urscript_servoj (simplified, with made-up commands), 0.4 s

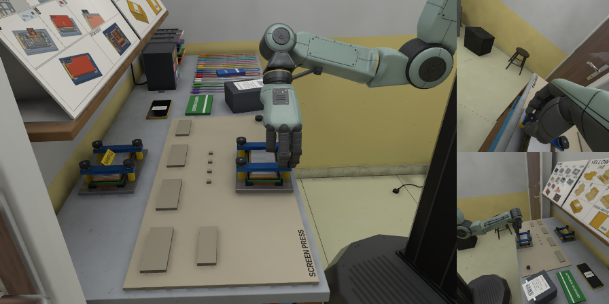R joints 21 6 100 39 -102 -79, 499 -26 73, 0 2 -100, 38 92 2, 14, tips 18 40 148, 32 72 150, 7 73 149, -13 49 73. Torso joints 731. Base. Camera 853 602 504, -28 -82 -50, -94 34 -3
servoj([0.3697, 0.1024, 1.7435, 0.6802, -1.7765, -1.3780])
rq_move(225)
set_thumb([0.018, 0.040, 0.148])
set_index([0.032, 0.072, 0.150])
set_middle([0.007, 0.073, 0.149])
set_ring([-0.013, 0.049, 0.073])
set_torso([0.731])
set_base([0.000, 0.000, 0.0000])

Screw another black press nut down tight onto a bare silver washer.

servoj([0.3436, -0.0670, 1.9336, 0.5420, -1.4683, -0.9164])
rq_move(255)
set_thumb([0.024, 0.072, 0.135])
set_index([0.028, 0.056, 0.143])
set_middle([0.007, 0.059, 0.142])
set_ring([-0.013, 0.050, 0.068])
set_base([0.000, 0.000, 0.0002])
